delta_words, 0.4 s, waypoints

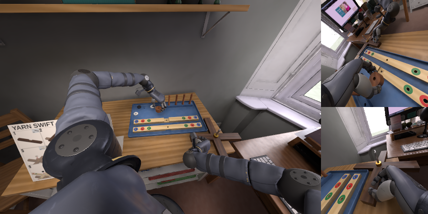R 239 604 354, -1 60 80, 100 -1 3, 1, tips 19 34 124, 17 56 124, 6 44 73, -10 41 65, -21 39 58. L -13 527 537, 0 100 0, -92 0 40, 35, tips 15 -22 124, 24 -72 126, 6 -72 125, -10 -43 56, -22 -41 51. Base. Head 46 44. Camera 638, 0 69 72, 100 0 0

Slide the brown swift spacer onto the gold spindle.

R left 1 down 12 near 1 tipnear 1 tipleft 1 open 5t497498501i498505502m500500500r500500500l501500500 L right 90 up 17 near 39 tipnear 1 ccw 1 close 15t502476494i498513497m501512497r500500500l500500500
